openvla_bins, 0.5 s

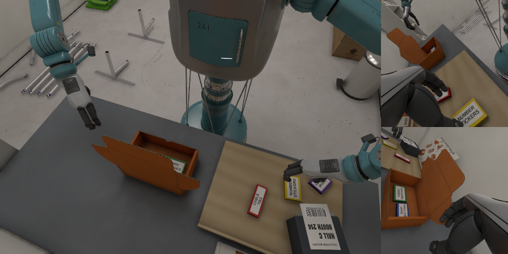R -292 -30 660, 7 60 80, 41 71 -57, 40, tips 15 19 124, 21 74 125, 4 74 125. L 330 149 638, 2 53 85, 98 14 -11, 62, tips 15 -8 125, 21 -85 125, 4 -85 125. Base. Camera 1499, -3 -53 -85

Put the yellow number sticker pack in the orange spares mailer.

128 128 128 128 128 128 106 128 128 128 128 128 128 128 128 128 131 143 149 128 130 129 189 128 132 128 128 123 128 128 123 128 128 128 128
